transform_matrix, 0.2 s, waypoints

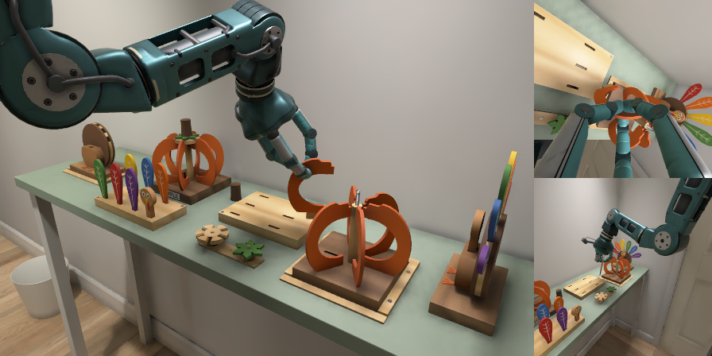R 512 -69 150, 43 -35 -83, 3 -92 39, 0, tips 0 -7 150, 6 3 151, -11 6 153. Base. Camera 18 -446 381, 68 63 -37, 68 -73 -1
matrix: 0.902 0.026 0.430 0.512 0.191 -0.919 -0.346 -0.069 0.387 0.394 -0.834 0.150; gripper: 0.000; thumb: 0.000 -0.007 0.150; index: 0.006 0.003 0.151; middle: -0.011 0.006 0.153
base: 0.000 0.000 0.000

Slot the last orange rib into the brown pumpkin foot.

matrix: 0.935 -0.111 0.336 0.503 0.054 -0.893 -0.446 -0.090 0.349 0.435 -0.830 0.149; gripper: 0.019; thumb: 0.000 0.011 0.138; index: -0.019 -0.010 0.130; middle: 0.019 -0.011 0.130
